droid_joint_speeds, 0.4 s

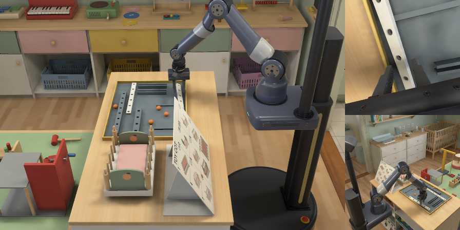R joints 24 53 84 0 44 -117, 500 -193 50, 0 0 -100, 100 6 0, 38. Torso joints 589. Base. Camera 522 1645 1196, 1 -81 -58, -100 1 -2

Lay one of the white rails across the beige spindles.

[-0.02, 0.10, 0.00, 0.00, -0.10, 0.02, 0.66, 0.000, 0.000, 0.000, 0.000]
